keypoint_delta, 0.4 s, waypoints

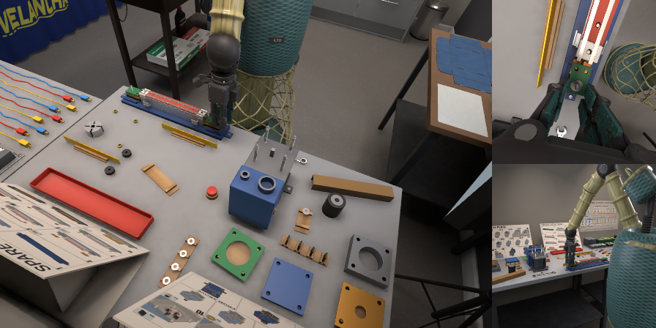R -28 604 658, -1 100 0, 40 0 92, 29. Base. Camera 668, 6 78 62, 100 -8 0

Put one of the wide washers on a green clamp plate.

R500494500502501504498500496 B500500500
